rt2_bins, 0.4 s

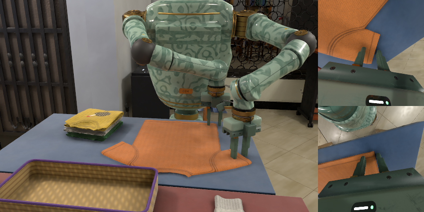R 286 124 17, 0 1 -100, 1 100 1, 32. L 534 190 15, 0 0 -100, -53 85 1, 32. Base. Camera 1334 49 437, -94 -13 -32, -14 99 0

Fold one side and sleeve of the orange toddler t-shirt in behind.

0 127 128 126 128 128 128 182 127 128 126 128 128 128 181 128 128 128
